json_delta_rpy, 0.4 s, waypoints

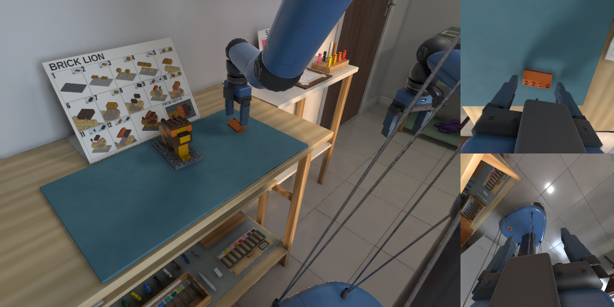R 246 -252 105, 0 0 -100, -21 -98 0, 94. L 592 118 52, 0 0 -100, 99 14 0, 77. Camera -216 516 539, 74 -34 -58, -41 -91 2

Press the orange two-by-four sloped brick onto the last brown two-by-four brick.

{"right": {"position": {"x": 0.0, "y": 0.2, "z": 0.0}}, "left": {"position": {"x": 1.1, "y": 0.1, "z": -22.2}, "grip": 0.53}}
